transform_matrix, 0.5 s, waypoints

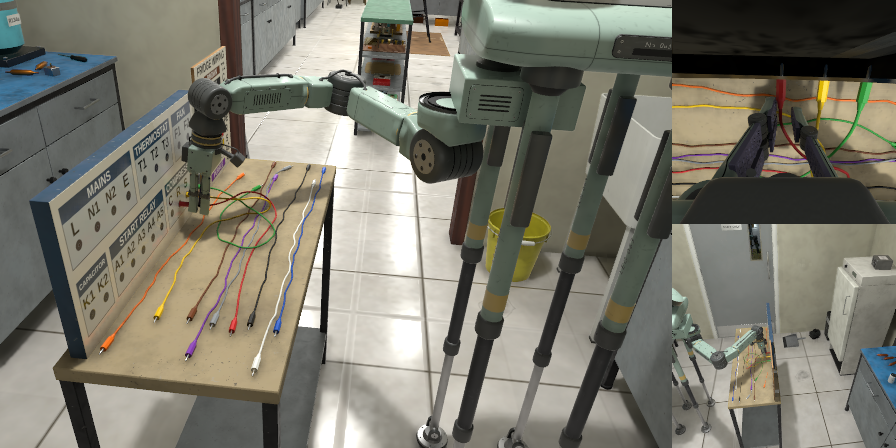R 750 -25 846, 15 1 -99, 2 -100 -1, 18. Base. Camera 363 1019 1410, 6 -87 -49, -99 -10 4
matrix: 0.988 0.019 0.154 0.750 0.018 -1.000 0.009 -0.025 0.154 -0.006 -0.988 0.846; gripper: 0.018
base: 0.000 0.000 0.000

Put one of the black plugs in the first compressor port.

matrix: 0.985 0.070 0.159 0.719 0.068 -0.998 0.016 -0.014 0.159 -0.005 -0.987 0.883
